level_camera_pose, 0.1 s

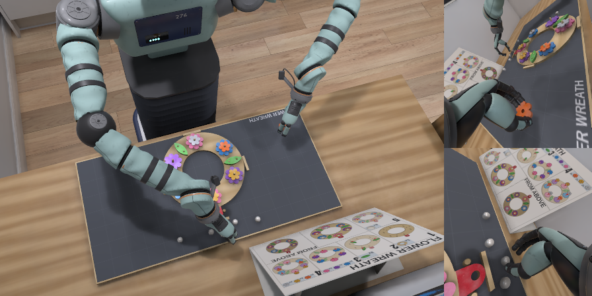R 55 1076 220, 0 100 0, 74 0 -67, 25, tips 13 21 104, 20 58 105, 6 59 106. L 250 1056 553, 0 100 0, 35 0 94, 27, tips 12 -17 105, 20 -56 106, 5 -57 105. Base. Camera 1128, 4 91 41, 100 -5 0
R514769305500600500574500433025t500500500i500500500m500500500 L562764388500600500535500594027t500500500i500500500m500500500 B500500500

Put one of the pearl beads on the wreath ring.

R514769305500600500574500432026 L552762385500600500540500592012t501483496i499508498m500509497
